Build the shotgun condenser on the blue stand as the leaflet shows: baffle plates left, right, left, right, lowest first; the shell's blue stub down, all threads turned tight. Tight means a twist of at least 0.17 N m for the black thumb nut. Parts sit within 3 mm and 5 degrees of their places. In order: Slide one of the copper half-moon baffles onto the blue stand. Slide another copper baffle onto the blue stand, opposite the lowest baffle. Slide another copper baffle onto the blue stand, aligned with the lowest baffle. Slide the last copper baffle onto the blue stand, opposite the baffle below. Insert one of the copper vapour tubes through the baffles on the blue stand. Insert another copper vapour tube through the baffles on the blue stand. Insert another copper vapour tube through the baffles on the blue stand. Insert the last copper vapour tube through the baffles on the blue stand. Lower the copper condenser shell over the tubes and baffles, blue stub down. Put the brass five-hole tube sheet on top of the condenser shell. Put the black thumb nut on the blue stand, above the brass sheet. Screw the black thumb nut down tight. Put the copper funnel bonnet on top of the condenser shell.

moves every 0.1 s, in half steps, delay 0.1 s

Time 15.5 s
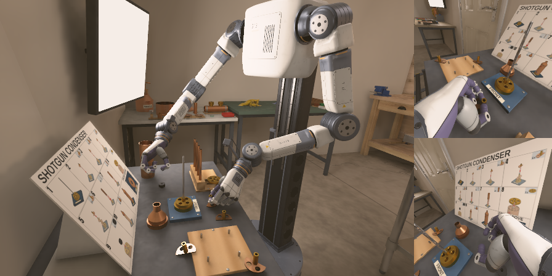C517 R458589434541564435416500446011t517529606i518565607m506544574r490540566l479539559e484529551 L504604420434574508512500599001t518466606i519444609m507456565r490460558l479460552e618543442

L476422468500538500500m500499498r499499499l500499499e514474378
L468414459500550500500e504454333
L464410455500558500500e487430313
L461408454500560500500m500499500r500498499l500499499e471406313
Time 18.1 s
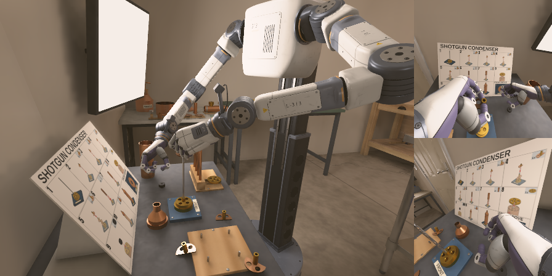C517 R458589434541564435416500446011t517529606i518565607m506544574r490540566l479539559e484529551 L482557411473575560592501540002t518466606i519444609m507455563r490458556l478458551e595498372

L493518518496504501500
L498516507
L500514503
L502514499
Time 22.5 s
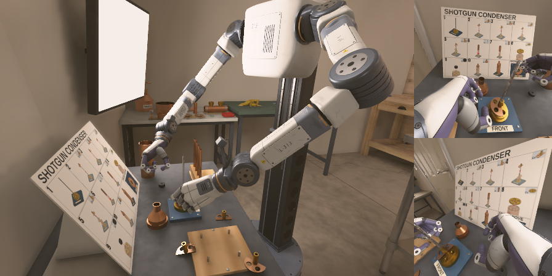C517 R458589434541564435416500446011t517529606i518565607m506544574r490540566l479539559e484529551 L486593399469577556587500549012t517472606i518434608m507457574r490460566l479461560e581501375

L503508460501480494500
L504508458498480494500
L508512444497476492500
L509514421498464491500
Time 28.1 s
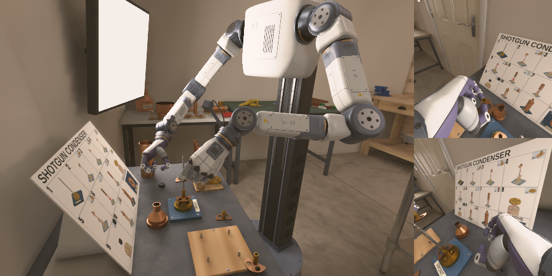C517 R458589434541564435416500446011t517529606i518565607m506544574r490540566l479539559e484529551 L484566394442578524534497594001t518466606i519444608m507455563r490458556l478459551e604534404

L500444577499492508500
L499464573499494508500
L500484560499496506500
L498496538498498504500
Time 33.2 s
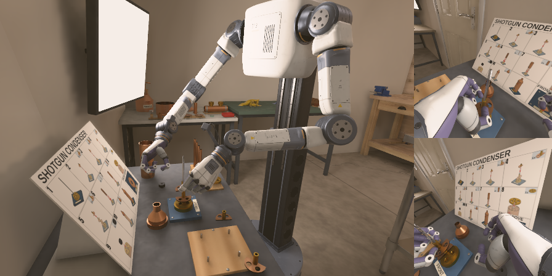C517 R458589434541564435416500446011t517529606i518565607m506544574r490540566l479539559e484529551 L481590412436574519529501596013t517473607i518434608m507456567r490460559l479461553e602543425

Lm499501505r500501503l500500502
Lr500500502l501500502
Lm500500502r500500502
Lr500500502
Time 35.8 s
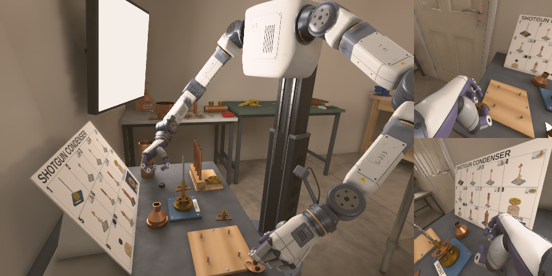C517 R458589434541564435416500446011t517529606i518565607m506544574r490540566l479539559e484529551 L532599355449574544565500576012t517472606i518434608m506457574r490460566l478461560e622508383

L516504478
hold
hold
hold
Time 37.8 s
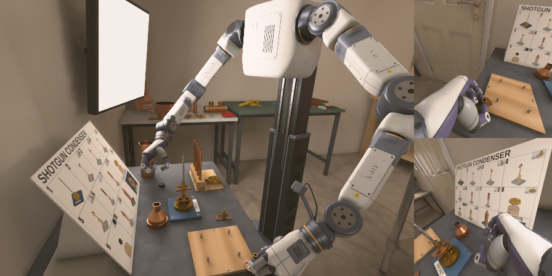C517 R458589434541564435416500446011t517529606i518565607m506544574r490540566l479539559e484529551 L529607357450575544567501574001t517466607i518443609m506457574r490460566l478461560e616514385

Lt501498497i501504497m500500497r500500497l501500497
hold
Lt501496499m500500497r500500497l501499497
Li501504498m500500497r500500497l501499497
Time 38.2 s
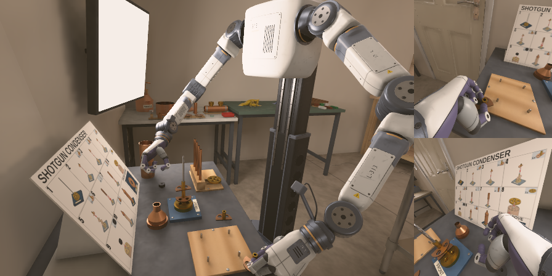C517 R458589434541564435416500446011t517529606i518565607m506544574r490540566l479539559e484529551 L529607357450575544567501574001t518466606i519444607m506457571r490460563l479461556e616514385

Lm500500497r500500497
Lt500496498i501505498m500500497r500500497l500500498
hold
L500486500i500505498m500500497r500499498l500499498
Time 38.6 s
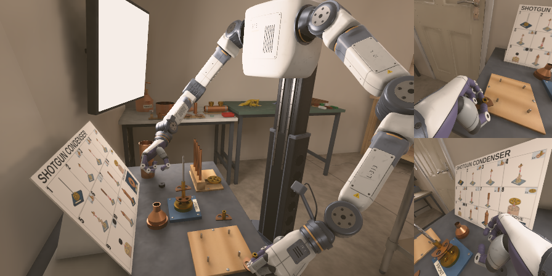C517 R458589434541564435416500446011t517529606i518565607m506544574r490540566l479539559e484529551 L529607357450575544567501574001t518466606i519444608m506457567r491460560l479460554e616514385

L500464500
L491446512500494500500
L475440533500486500500m500499498r499499499l500499499
L460436554500478500500
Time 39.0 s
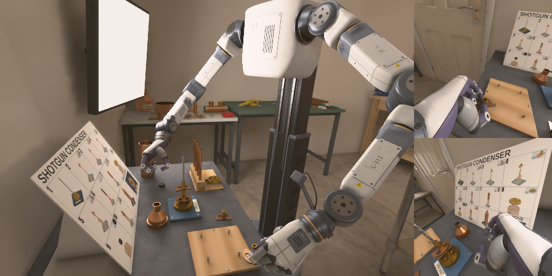C517 R458589434541564435416500446011t517529606i518565607m506544574r490540566l479539559e484529551 L526598360449575542564501577001t518466606i519444608m506456565r490459558l479459552e622509383

L450434567500472500500t500495498r499499499
L446432572500468500500m500499499r500499499e531526535
L441432576501468502500l500500499
L442430573501468502500r500499499
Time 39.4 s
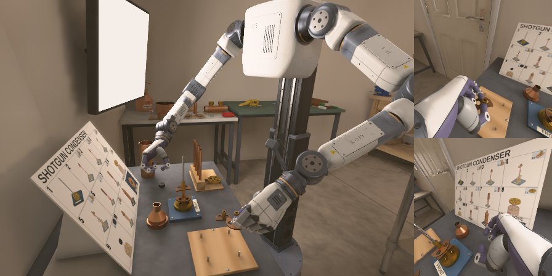C517 R458589434541564435416500446011t517529606i518565607m506544574r490540566l479539559e484529551 L517586372442575532548500588001t517466606i519444608m506455563r490458557l479458552e628511388

L442432573500468500500
L443434574500468500500
L443432574500468500500e450570554
L443432574500466500500e431570558
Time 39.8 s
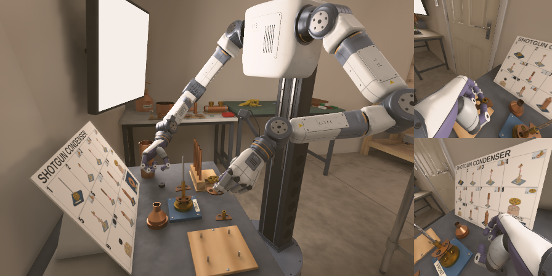C517 R458589434541564435416500446011t517529606i518565607m506544574r490540566l479539559e484529551 L503569388435574516524500597001t517466606i519444608m506455563r490457556l478458551e623526400

L442436573500466500500e414570566
L439450575499468498500e401568578
L437466579499470498500e391562588
L442482573500474500500e403546581
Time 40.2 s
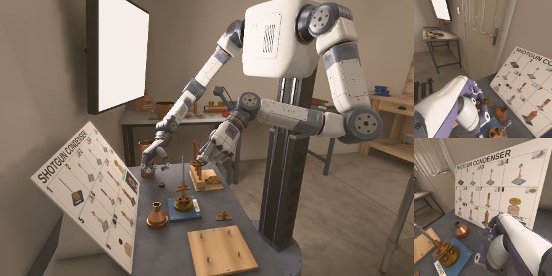C517 R458589434541564435416500446011t517529606i518565607m506544574r490540566l479539559e484529551 L492559401434575502504500600001t517466606i519444608m506455563r490457556l478458551e609537411

L454494559500478500500e424528566
L472498536500486500500
L489500516
hold
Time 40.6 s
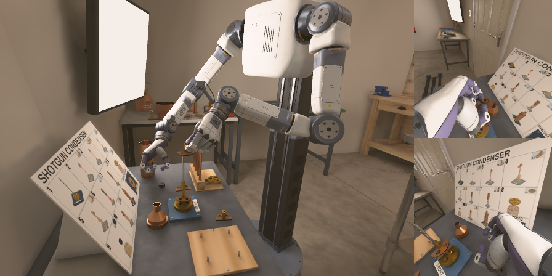C517 R458589434541564435416500446011t517529606i518565607m506544574r490540566l479539559e484529551 L484557412434575493490500599001t517466606i519444608m506455563r490457556l478458551e592543425

L502502499
hold
hold
hold
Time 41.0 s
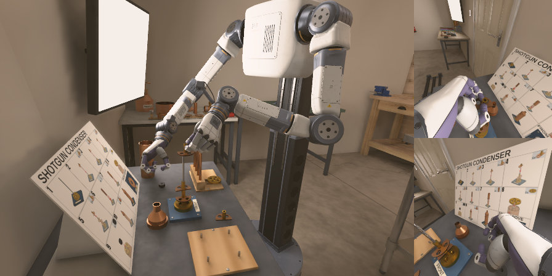C517 R458589434541564435416500446011t517529606i518565607m506544574r490540566l479539559e484529551 L484558412434575493490500600001t517466606i519444608m506455563r490457556l478458551e592543425

L497504502500490503500
L492508503500478503500
L489510506500476503500e467506527
L488510504500480503500e472502509
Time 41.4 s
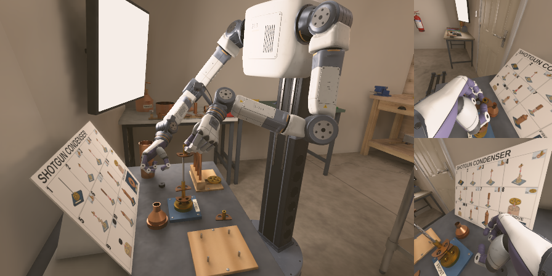C517 R458589434541564435416500446011t517529606i518565607m506544574r490540566l479539559e484529551 L483559412434574485479500598001t517466606i519444608m506455563r490457556l478458551e588544429

L494512502500488503500e484498495
L499512498e494496489
L502514499e501498492
L500514500e502500496
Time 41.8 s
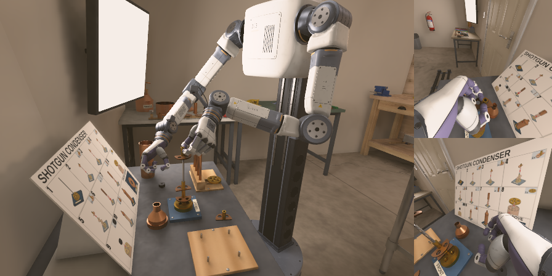C517 R458589434541564435416500446011t517529606i518565607m506544574r490540566l479539559e484529551 L482561412434573482474500596001t517466606i519444608m506455563r490457556l478458551e586544428

hold
L500502500
hold
hold
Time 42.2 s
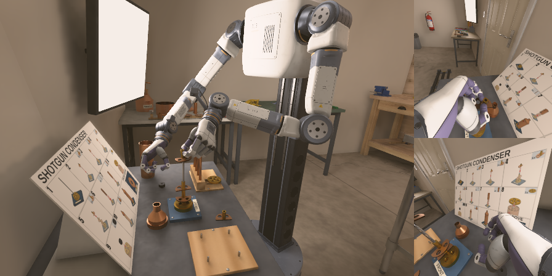C517 R458589434541564435416500446011t517529606i518565607m506544574r490540566l479539559e484529551 L482563412434573482474500597001t517466606i519444608m506455563r490457556l478458551e586544428

hold
L500520500500498500500
L500544500500494500500
L501562502500492500500
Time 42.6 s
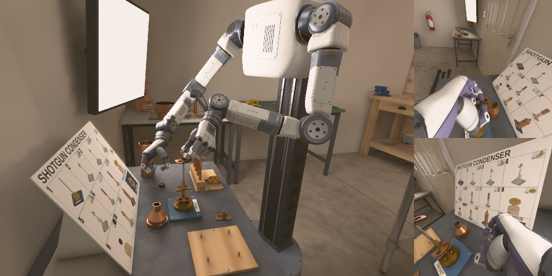C517 R458589434541564435416500446011t517529606i518565607m506544574r490540566l479539559e484529551 L482567412434573481472500596001t517466606i519444608m506455563r490457556l478458551e587544429

L498566501500492500500
L498562501500494500500e493500510
L498554501500494500500i501506497r500499499
L497540500
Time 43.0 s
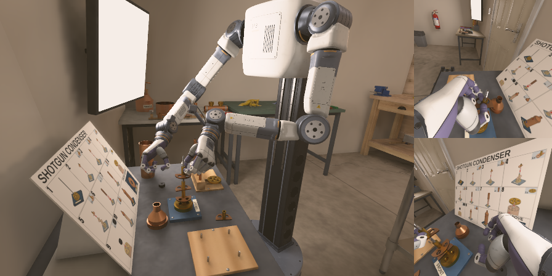C517 R458589434541564435416500446011t517529606i518565607m506544574r490540566l479539559e484529551 L482579412435573477467500594001t517466606i519444608m506455563r490457556l478458551e586545432

L497524500
L499510498
hold
hold
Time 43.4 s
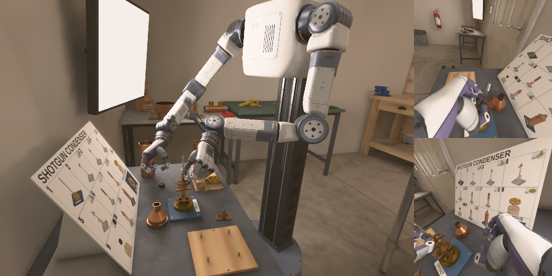C517 R458589434541564435416500446011t517529606i518565607m506544574r490540566l479539559e484529551 L482582412435572477467500594001t517466606i519444608m506455563r490457556l478458551e586545433

Lt501497499i501503499
Lt499500500i500501500
L497502500t500502500i500498500
L497502500t500505501i499495500
Lt500508500i498489500m500501503r500501502l500501501
Lt501505501i499491500m500502507r500504504l501502505
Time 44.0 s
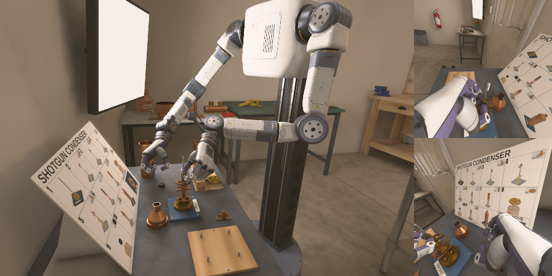C517 R458589434541564435416500446011t517529606i518565607m506544574r490540566l479539559e484529551 L482583412435573477467500594007t517469607i518441608m506455563r490457556l478458551e586545433

Lt500502500m500502507r500501505l500501504
Li500499500m500500506r500501503l501502504
Lt500499499m500500504r500499504l500501504
Lm500500503l501501504
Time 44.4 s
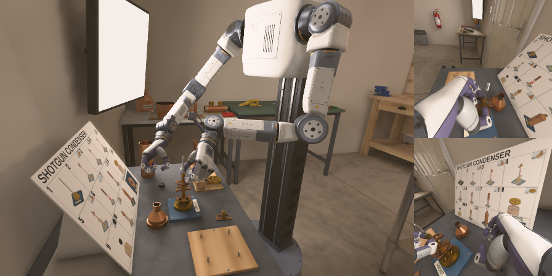C517 R458589434541564435416500446011t517529606i518565607m506544574r490540566l479539559e484529551 L482583412435573477467500594013t517473607i517434608m506457571r490459561l479461556e586545433

Lm500500502r500499503l500499503
Lr500500502l500500501
Ll500500501
Lr500501501
hold
L504498502r500501501
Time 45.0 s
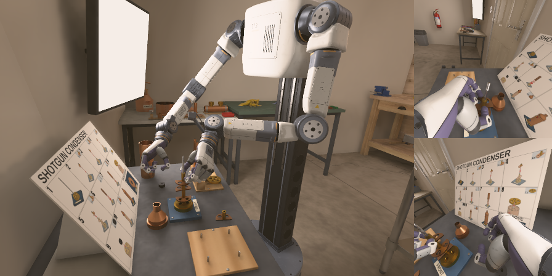C517 R458589434541564435416500446011t517529606i518565607m506544574r490540566l479539559e484529551 L482583412435573477467500594012t517472606i517434608m506457574r490459565l478461560e586545433

L520490507
L539482513
L556484511502502499500
L564496503500504497500e563498481
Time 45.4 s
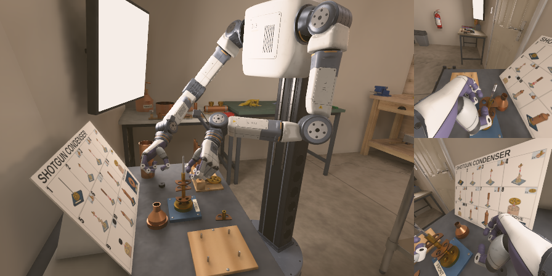C517 R458589434541564435416500446011t517529606i518565607m506544574r490540566l479539559e484529551 L487580414435573477467500594012t517472606i517434608m506457574r490460566l478461560e590545433

L570524483500512497500e574490463
L572548467501518494500e584482448
L575560457502522493500e586474444
L574560458502522493500e580468446
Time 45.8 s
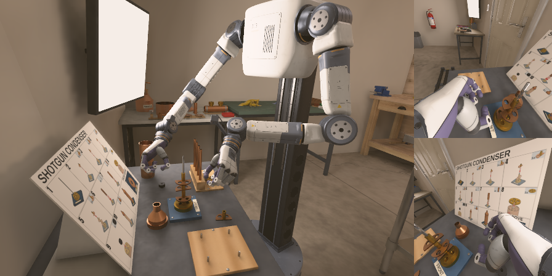C517 R458589434541564435416500446011t517529606i518565607m506544574r490540566l479539559e484529551 L504588409436575485478500598012t517472606i517434608m506457574r490460566l478461560e609542424

L573560461502520493500e570464451
L570556463500520493500e560464453
L556546468501516494500e545468464
L539532479502512496500e529478476
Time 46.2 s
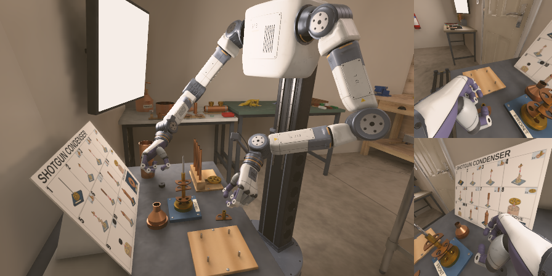C517 R458589434541564435416500446011t517529606i518565607m506544574r490540566l479539559e484529551 L518599402438578495492500600012t517472606i517434608m506457574r490460566l478461560e622535414

L519516489e513488488
L508506497
hold
hold
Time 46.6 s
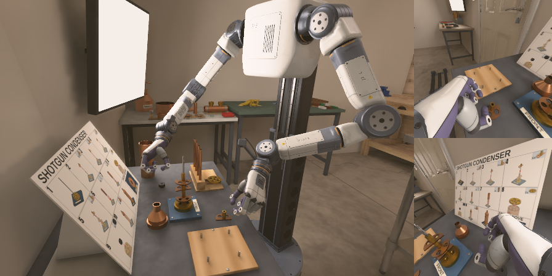C517 R458589434541564435416500446011t517529606i518565607m506544574r490540566l479539559e484529551 L521602400439579497494500600012t517472606i517434608m506457574r490460566l478461560e624533413

hold
L482514499
L466530498
L464536499
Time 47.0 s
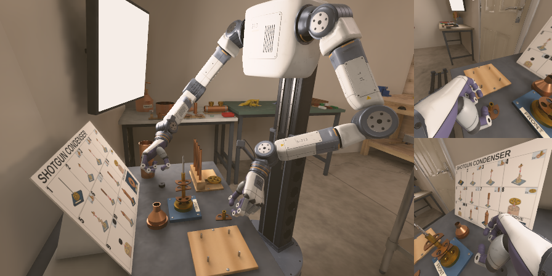C517 R458589434541564435416500446011t517529606i518565607m506544574r490540566l479539559e484529551 L517604400439579497494499600012t517472606i517434608m506457574r490460566l478461560e620535414

L474534499
L487520499
hold
hold
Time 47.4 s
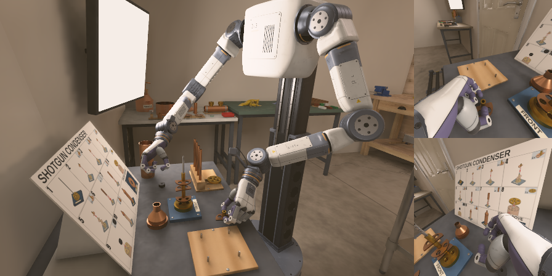C517 R458589434541564435416500446011t517529606i518565607m506544574r490540566l479539559e484529551 L514609400439579497494500600012t517472606i517434608m506457574r490460566l478461560e616537416

Lt501495500i501505500
hold
Lt500496500i500506500
Li500505500
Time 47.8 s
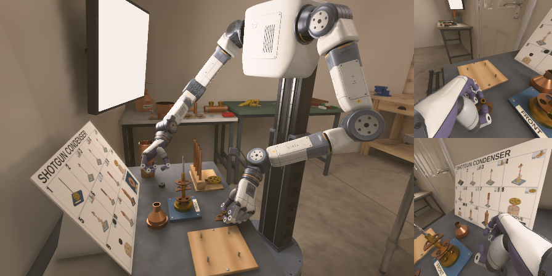C517 R458589434541564435416500446011t517529606i518565607m506544574r490540566l479539559e484529551 L514609400439579497494500600005t518468606i518439608m506457574r490460566l478461560e616537416

Lt500499500i501505500
Lt500498500i501506500
Lt500497500i500501499
Lt500500499i500502498
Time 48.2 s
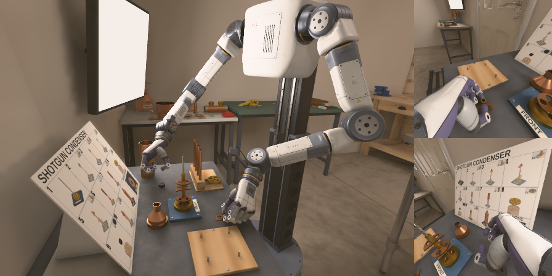C517 R458589434541564435416500446011t517529606i518565607m506544574r490540566l479539559e484529551 L514609400439579497494500600002t517466607i519443609m506457574r490460566l478461560e616537416

Lt501497498i501504497m500500498r500500498l501499498
Lm500500497r500500497
Lt501496498i501505498m500500497r500500497l501500497
Lt500495498m500500497r500500497l500500497
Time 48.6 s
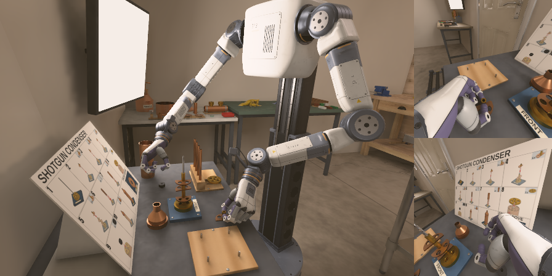C517 R458589434541564435416500446011t517529606i518565607m506544574r490540566l479539559e484529551 L514609400439579497494500600001t518466606i519444608m506457571r490460563l479460557e616537416

Lm500500497r500500497
Lm500500497r500500497l500500498
Lm500500497r500500497l501499498
hold
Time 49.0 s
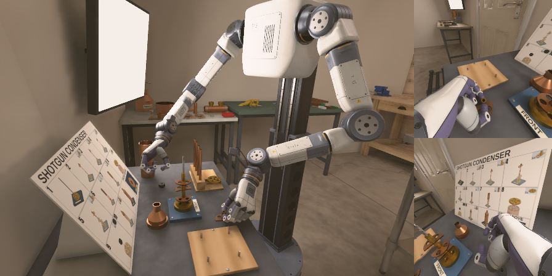C517 R458589434541564435416500446011t517529606i518565607m506544574r490540566l479539559e484529551 L514609400439579497494500600001t518466606i519444608m506456567r490460560l479460554e616537416

L500488500m500500497r500499497l500499498
L500466500e509492486
L494444502e509490481
L482432509498498501500m500499498r499499499l500499498e499494488
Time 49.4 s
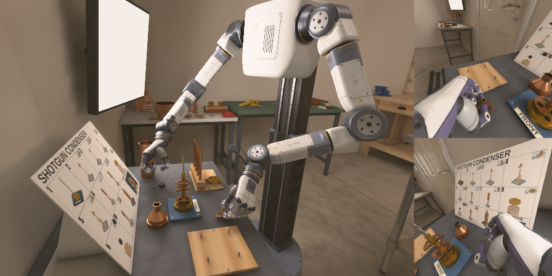C517 R458589434541564435416500446011t517529606i518565607m506544574r490540566l479539559e484529551 L513603400439579497494500600001t518466606i519444608m506456565r491459557l479459552e618536414

L466422515498496501500e483502497
L454412519500494500500e470510503
L448408521500492500500m500499499r500498499e459514508
L447404522500492500500e448516511
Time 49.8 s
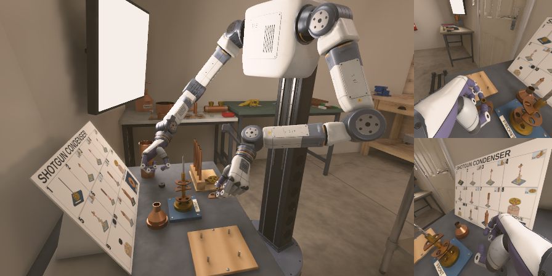C517 R458589434541564435416500446011t517529606i518565607m506544574r490540566l479539559e484529551 L507588403439579494491500600002t518466606i519443608m506455563r490458556l478458551e615537414

L448404524500492500500e442516513
L449406522500494500500e435516513
L447410522500494500500e427514516
L445418523500492500500e420510519
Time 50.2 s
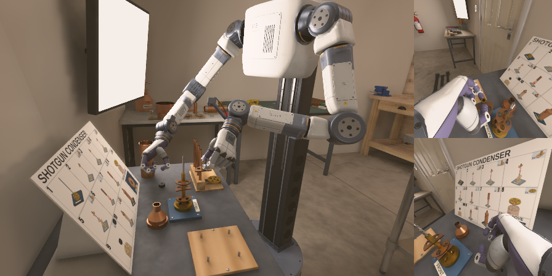C517 R458589434541564435416500446011t517529606i518565607m506544574r490540566l479539559e484529551 L494566408439579491485500599002t518466606i519443608m506455562r490457556l478458551e599541417

L447440522
L451468521500496500500
L465492513
L483500507500498500500
